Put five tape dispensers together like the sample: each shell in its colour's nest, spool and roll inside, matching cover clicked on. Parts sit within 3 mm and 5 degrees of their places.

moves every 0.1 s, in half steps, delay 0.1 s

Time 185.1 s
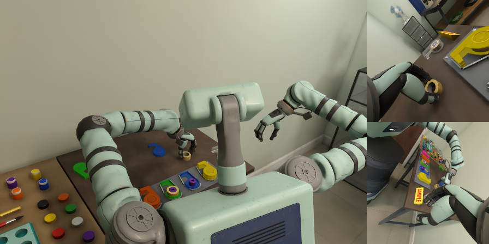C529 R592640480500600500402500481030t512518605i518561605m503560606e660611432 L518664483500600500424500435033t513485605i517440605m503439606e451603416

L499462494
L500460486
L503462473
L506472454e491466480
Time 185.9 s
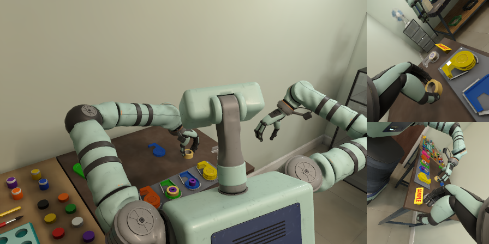C529 R592640480500600500402500481030t512518605i518561605m503560606e660611432 L520654466500600501424500435033t513485604i517440605m503439606e446589406

L512496403
L510498414
L509502430e501472477
L507508452
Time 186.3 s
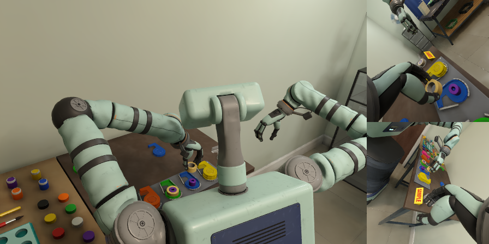C529 R592640480500600500402500481030t512518605i518561605m503560606e660611432 L523654447500600501424500435033t513485604i517440605m503439606e445581399

L503512469
L501512484t500484497
L500508493
hold
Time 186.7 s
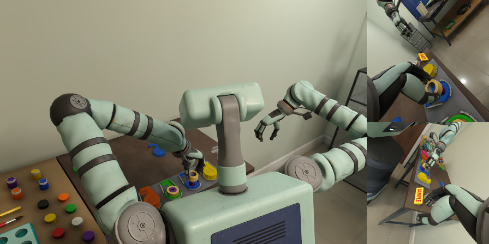C529 R592640480500600500402500481030t512518605i518561605m503560606e660611432 L523656442500600500424500435033t513485604i517440605m503439606e445580398

hold
L499498497
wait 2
L501502498
L503506499
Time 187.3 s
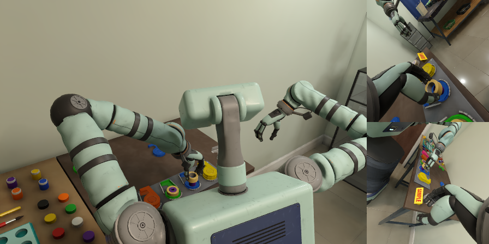C529 R592640480500600500402500481030t512518605i518561605m503560606e660611432 L523657442500600500424500435033t512485604i517440605m503439606e445581399

L501510498
L500514496
L500514496
L499512497t500487497i500508498m501505498
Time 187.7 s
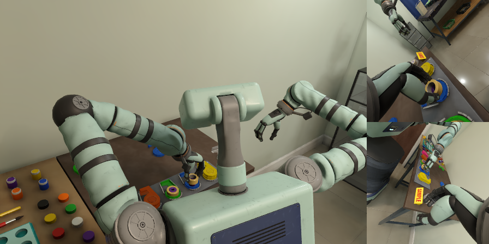C529 R592640480500600500402500481030t512518605i518561605m503560606e660611432 L524660442500600500424500435033t512485604i517440605m503439606e446582401

L499510497500498500500t500496500i500503500m500502500
L499506497t500501500i500499500m500499500
L499500497t500501500i500498500
L499496497t500501500i500498500m500498500
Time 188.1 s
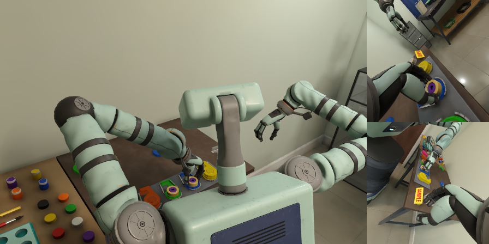C529 R592640480500600500402500481030t512518605i518561605m503560606e660611432 L524662442500600500424500435036t512487605i517439606m503438606e446583402

Lt500502500i500498500m500497500
L499494497t500505500i500494500m500493500
Lt501505500i500492500m500493500
Lt501503500i500494500
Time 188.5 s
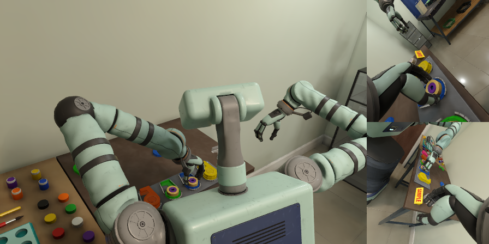C529 R592640480500600500402500481030t512518605i518561605m503560606e660611432 L524662442500600500424500435043t512490605i518435606m503433606e446583401

hold
hold
L494480506t500502500i500498500m500498500
L485464519t500505500i500494500m501494500
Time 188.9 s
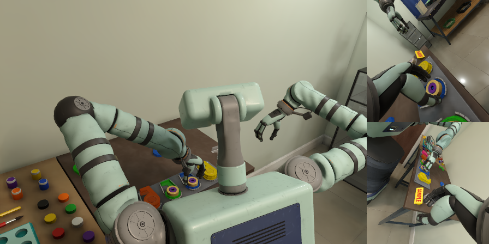C529 R592640480500600500402500481030t512518605i518561605m503560606e660611432 L524662442500600500424500435049t513492605i518430606m503430606e446583401

L472464537t500505500
L459472554500498500500
L448482571500496500500
L441488581500496500500
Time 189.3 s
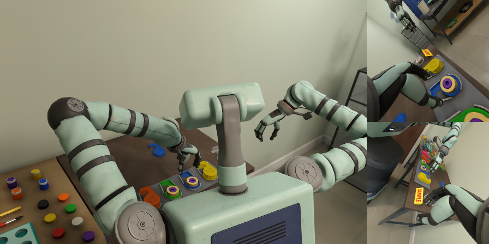C529 R592640480500600500402500481030t512518605i518561605m503560606e660611432 L517655452500600500425500434059t513496605i518425606m504424606e441586399

L438492584502496501500e482546517
L438496584503496499500e492542521
L440500583503496499500
L441506581502496501500
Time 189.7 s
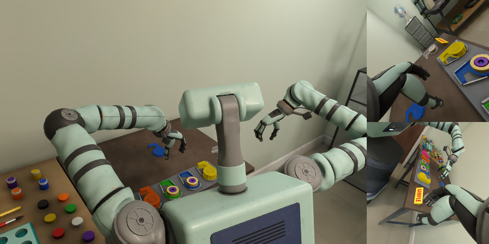C529 R592640480500600500402500481030t512518605i518561605m503560606e660611432 L503654471501600499427500432060t513497605i518425606m504424606e438595403

L448512571
L459518557502498501500
L472516537
L483514520502498501500
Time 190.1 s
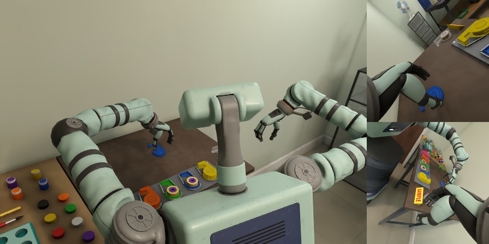C529 R592640480500600500402500481030t512518605i518561605m503560606e660611432 L494657485500600499428500431060t513497605i518424606m504424606e439603408

L492512509
L499508502
hold
hold
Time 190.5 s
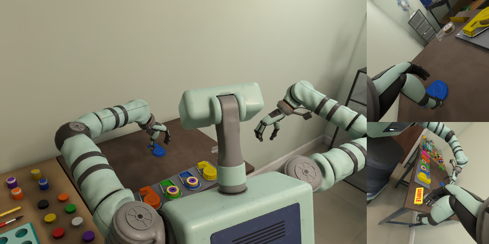C529 R592640480500600500402500481030t512518605i518561605m503560606e660611432 L491660488500600500428500430060t513497605i518424606m504424606e440606409

hold
L498510496e502506504
L498524496t500498500i500502500m500502500e503512507
L500530496t500492500i500507500m500508500
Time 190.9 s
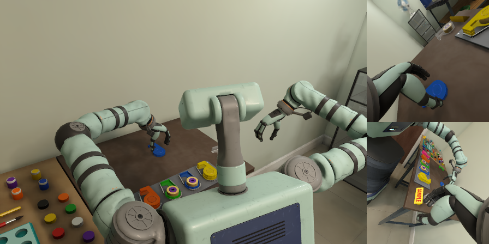C529 R592640480500600500402500481030t512518605i518561605m503560606e660611432 L491662488500600500428500430060t513497605i518425606m504424606e440606409

L499526497t500499500i500499500m500501500
L499514497t500495500i500503500m500501499
L499504497t500499500m500503500
Lt500497500m500505500
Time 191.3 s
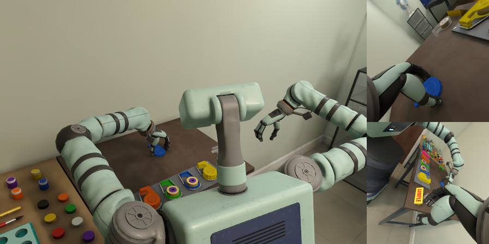C529 R592640480500600500402500481030t512518605i518561605m503560606e660611432 L492667488500600500428500430052t513492605i518428606m504428605e440608410

Lt500496500i500504500m500505500
Lt500501500i500504500m499500500
Li500504500
Lt500496500i500501500m500502500
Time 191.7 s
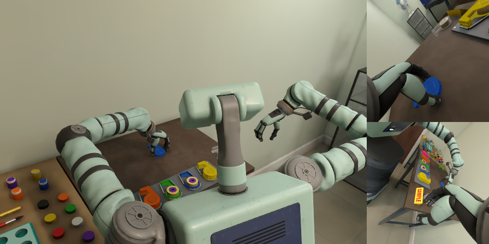C529 R592640480500600500402500481030t512518605i518561605m503560606e660611432 L492667488500600500428500430048t513492605i518432606m503430606e440608410

Lt500488499i500504499m500505499
Lt501482498i500508499m500507499
L499488497i500509499
L499478497t501483497i500510498m500509498
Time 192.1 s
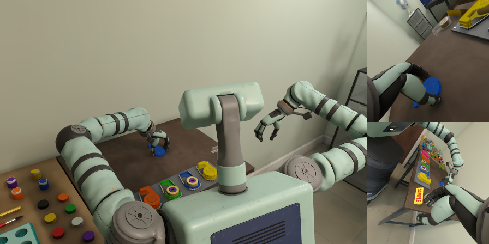C529 R592640480500600500402500481030t512518605i518561605m503560606e660611432 L491667488500600500428500430044t513489605i518433605m503431606e440608410

L499468497
L500462496i500510499
L506458487
L513458475
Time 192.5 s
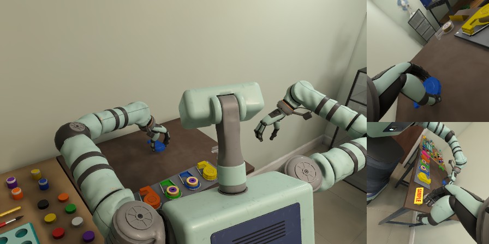C529 R592640480500600500402500481030t512518605i518561605m503560606e660611432 L492660488500600500429500430044t513489604i518434605m503432605e440606409

L528466456500502500500e496468483
L541476439501504498500e494466480
L551482423501506498500e494468480
L556488415500506500500e499464478
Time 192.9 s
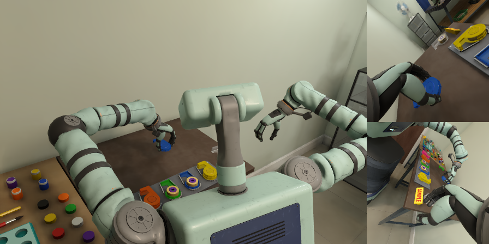C529 R592640480500600500402500481030t512518605i518561605m503560606e660612432 L499655478500600501427501431044t513489604i518434605m503432605e438598405

L558492411498506499500e503464481
L559496410498506499500e510464485
L561496411498506499500e517460487
L560500413498506499500
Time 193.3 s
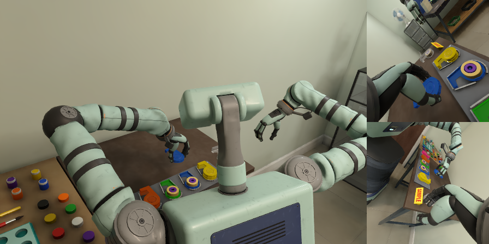C529 R592640480500600500402500481030t512518605i518561605m503560606e660611432 L512653459500600501424501435044t513489604i518434605m503432605e439589399

L551506423498506499500
L540512437
L528516456500504500500
L518516471
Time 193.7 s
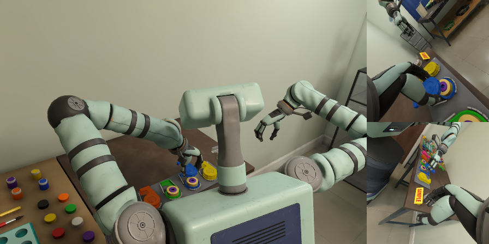C529 R592640480500600500402500481030t512518605i518561605m503560606e660612433 L523656443500600501422500438044t513489604i518434605m503432605e445581398

L509512486
L502508494
L499504497
L499500497
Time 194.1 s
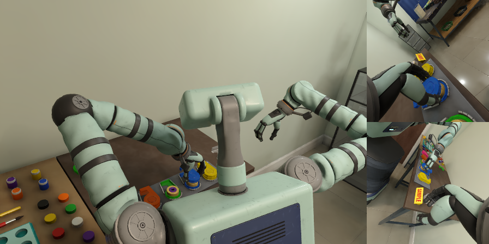C529 R592640480500600500402500481030t512518605i518561605m503560606e660612433 L524659442500600500422500438044t513489604i518434605m503432605e446581399

hold
hold
L500502496500502500500
L500506496500504500500
L500506496500504500500
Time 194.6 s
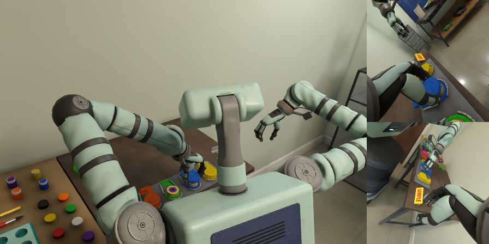C529 R592640480500600500402500481030t512518605i518561605m503560606e660612432 L524659441500600500421500439044t513489604i518434605m503432605e446581400

L499506497
L499508497
L499508497t500487498i499507499m501506499
L499506497t500496500i500502500m500502500
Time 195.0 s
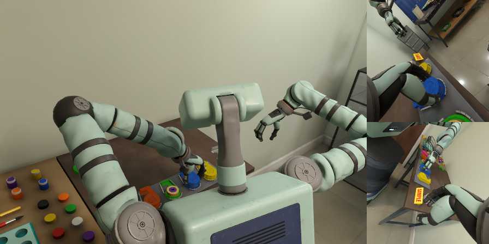C529 R592640480500600500402500481030t512518605i518561605m503560606e660612432 L524662441500600500420500440044t513489604i518434605m503432605e446583401

L499504497t500501500i500499500m500499500
L499502497t500501500i500499500m500499500
Lt500501500i500498500m500498500
Lt500502500i500498500m500497500
Lt500505500i500493500m500495500
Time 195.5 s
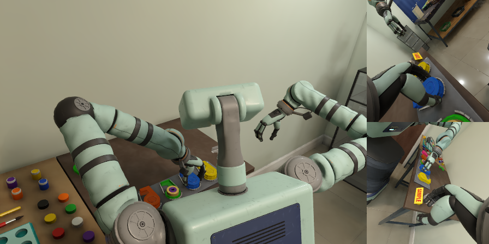C529 R592640480500600500402500481030t512518605i518561605m503560606e660612432 L524663441500600500420500440048t513492604i518432605m503430605e446584401

Lt500504500i500494500
Lm500498500
L500496496
L500490496
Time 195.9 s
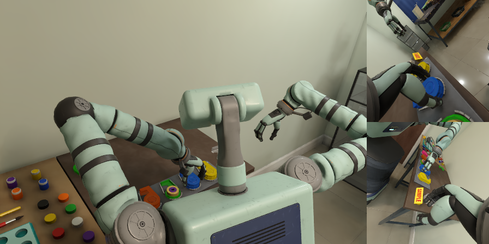C529 R592640480500600500402500481030t512518605i518561605m503560606e660612432 L524663441500600500420500440057t513496605i518426605m503426605e446583401

L499484497t500497500i500503500m500503500
L499480497t500491500i500508500m500508500e503486492
L498478499t500488500i500512500m500512500
L495480504t500488500i500511500m500512500
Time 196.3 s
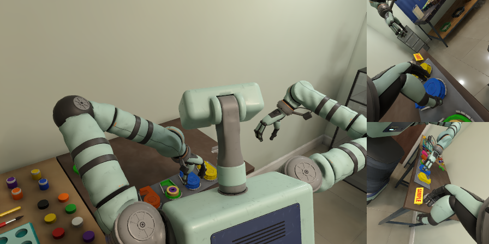C529 R592640480500600500402500481030t512518605i518561605m503560606e660611432 L524659441500600500420500440048t513491605i518431605m503431606e446581400

L491486511t500497500i500502500m500501500
Lt500492499i499505499m500502499
Lt499498500i500503500m500502500
L499498497t500498500i500504500m501503500
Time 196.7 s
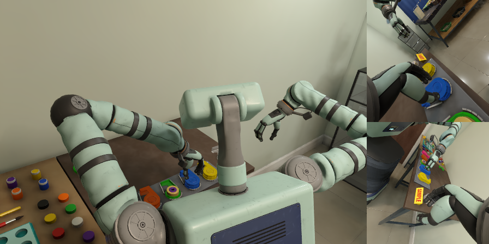C529 R591640480500600500402500481030t512518605i518561605m503560606e660611432 L523658443500600500420500440031t513481604i518439605m503437605e445581399

L499500497t500492498i500507499m501505499
L499504497t499500500i500499500m500501500
L499506497t500501500i500498500
L499506497t500504501
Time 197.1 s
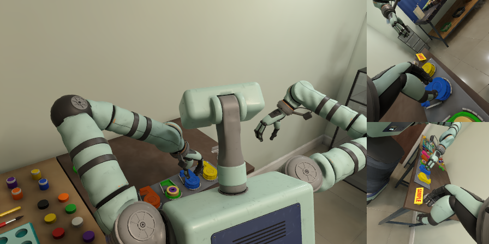C529 R592640480500600500402500481030t512518605i518561605m503560606e660611432 L523658443500600500420500440022t513477604i518444605m504441605e445581399

L499506497
L499510497
L500512496
L499516497
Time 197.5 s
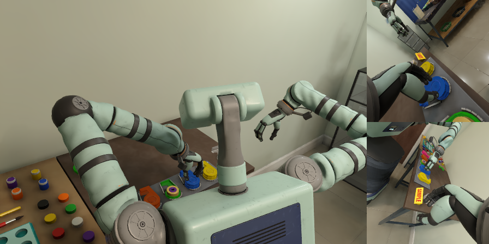C529 R592640480500600500402500481030t512518605i518561605m503560606e660611432 L523660443500600500420500440028t513481604i518441605m503441605e445582400

L499522497
L498524496
L497528498
Li501499501m501499501
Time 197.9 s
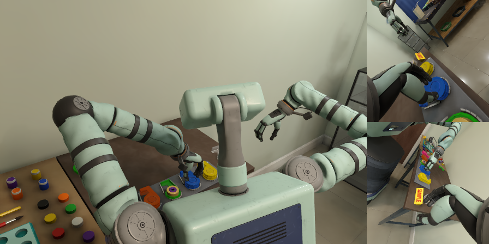C529 R592640479500600500402500481030t512518605i518561605m503560606e660611433 L523660443500600501420501440028t512482604i517441605m503441605e446582401

Lt502498501
Lt502492499i500502500m500501500
Lt502486497i500506499m500503499
L497526498t502483496i500508498m500504499
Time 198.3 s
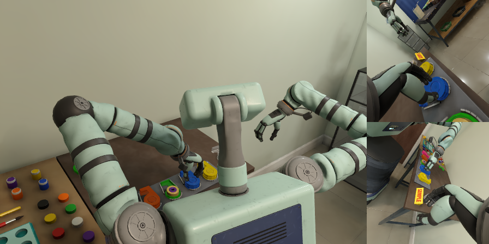C529 R592640479500600500402500481030t512518605i518561605m503560606e660611433 L523660443500600500420500440028t511482604i517441605m503442604e446582401

L497518498t502488498i500505499m500502500
L496510500t502496500i501501500m500497501
L497498501t502503501i501496501m500493501
L498488499t502504501
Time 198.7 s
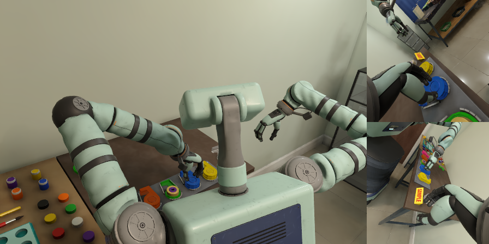C529 R592640480500600500402500481030t512518605i518561605m503560606e660611433 L523660443500600499420500440026t512480604i518441604m503442605e445583400

L499482497t501505501i500495501m500494501
L499478494t500503500i500498500m500498500
L500484496t500501500
Li500501500m500501500
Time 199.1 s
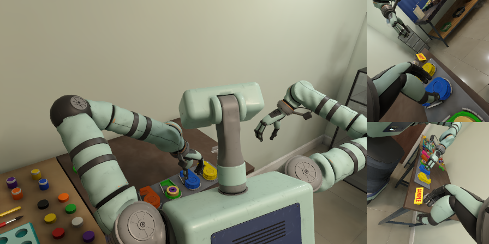C529 R592640480500600500402500481030t512518605i518561605m503560606e660611432 L523657443500600500420500440035t513485605i518437605m503437605e445581399

hold
hold
L487490499t500503500i500497500m500497500
L474480500500498500500t500508500i500491500m500491500
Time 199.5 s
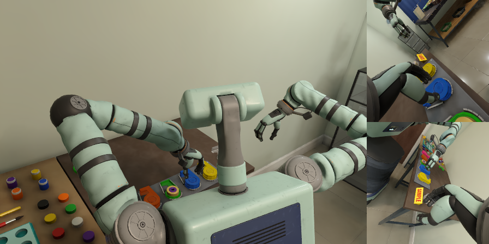C529 R592640480500600500402500481030t512518605i518561605m503560606e660611432 L522657443500600500420500440035t513485605i518438605m503437605e445581399

L451482502500496500500t500512500i500487500m500487500
L429490507500494500500m500490500e454518464
L413496511500492500500
L403496512500492500500
